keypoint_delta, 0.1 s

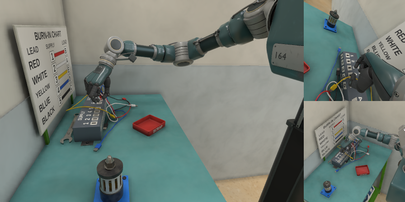R -189 268 616, -4 100 0, -43 -2 -90, 9, tips 17 30 107, 18 64 108, 6 43 75, -10 40 66, -21 39 59. Base. Camera 1194, 2 39 92, 100 -4 0

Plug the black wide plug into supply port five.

R496502503484500498495500504t500500499i500500499m500500499r500500500l500500499 B500500500
